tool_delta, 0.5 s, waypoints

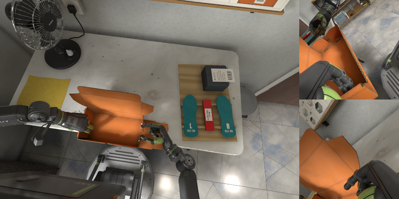R -20 722 117, -98 10 16, 16 2 99, 17, tips 13 23 124, 19 67 127, 6 44 71, -10 41 62, -22 40 55. L -300 770 132, 0 100 -1, -99 0 14, 21, tips 14 -25 124, 22 -61 125, 6 -61 125, -11 -43 56, -22 -41 51. Base. Camera 809, 1 94 35, 100 -1 0

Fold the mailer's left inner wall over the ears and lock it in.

R498500509499500494522t500486501i496517498m500500504r500499504l501500504 L501501499498500501483t502482495i501504498m499506497r501502507l501502506 B500500500
